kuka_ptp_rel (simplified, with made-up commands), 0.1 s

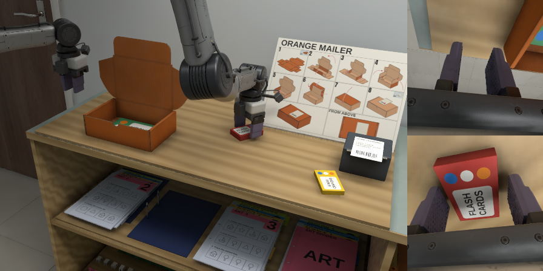R joints -3 14 -2 82 15 -78 35, 363 -336 833, 0 0 -100, -58 -82 0, 75. L joints -26 23 -25 124 8 -91 33, 186 197 939, 0 0 -100, 0 -100 0, 32. Torso joints 607. Base. Camera -733 -668 1404, 81 36 -47, 41 -91 2

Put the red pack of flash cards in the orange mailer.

R: PTP_REL {A1 0.11, A2 -0.05, A3 -0.03, A4 -0.44, A5 -0.03, A6 0.33, A7 -0.07}
